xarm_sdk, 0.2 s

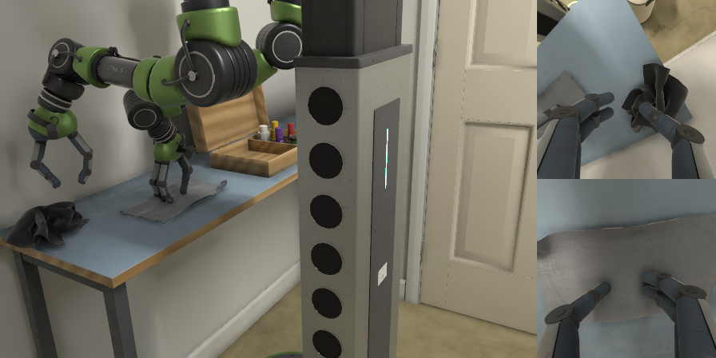R 352 17 18, -1 0 -100, -2 100 0, 42, tips 0 -30 146, 12 29 147, -12 29 146. L 399 264 128, -6 -7 -100, 64 76 -9, 34, tips 0 26 146, 12 -25 147, -12 -25 147. Base. Camera -485 834 443, 53 -78 -33, -83 -55 -4
right.set_servo_cartesian([352.4, 17.0, 17.8, 179.9, -0.3, -179.0])
right.set_gripper_position(282)
right.move_thumb(0.0, -30.1, 145.7)
right.move_index(11.5, 28.8, 146.6)
right.move_middle(-11.5, 28.8, 146.5)
left.set_servo_cartesian([399.1, 264.1, 127.7, -174.9, 0.0, 140.0])
left.set_gripper_position(228)
left.move_thumb(0.0, 26.2, 145.7)
left.move_index(11.5, -25.1, 146.7)
left.move_middle(-11.5, -24.6, 146.6)
base.move(0.0, 0.0, 0.0)

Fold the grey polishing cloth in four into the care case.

right.set_servo_cartesian([351.8, 16.1, 13.6, 179.9, -0.4, -179.0])
right.set_gripper_position(222)
right.move_thumb(0.0, -25.1, 145.5)
right.move_index(11.5, 23.7, 146.6)
right.move_middle(-11.5, 24.2, 146.4)
left.set_servo_cartesian([399.4, 264.3, 127.6, -174.9, 0.0, 140.0])
left.move_thumb(0.0, 26.2, 145.9)
left.move_index(11.5, -24.6, 146.7)
left.move_middle(-11.5, -25.0, 146.7)
base.move(0.0, 0.1, 0.0)
